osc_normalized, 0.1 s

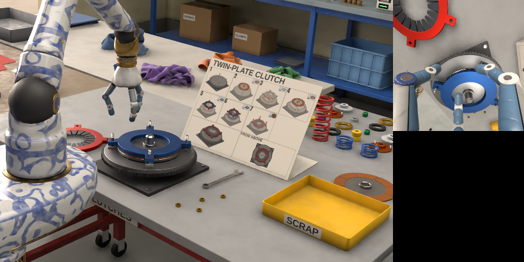R 511 177 148, 1 -1 -100, 60 -80 2, 75, tips 0 -46 147, 39 22 146, -39 23 146. Base. Camera -721 -1141 822, 71 60 -37, 66 -75 6

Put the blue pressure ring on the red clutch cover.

[-0.010, -0.133, 0.019, 0.001, 0.003, -0.040, -0.06, 0.000, 0.000, 0.000, 0.000, 0.000, 0.000, 0.000, 0.000, 0.000, 0.000, 0.000, 0.000]
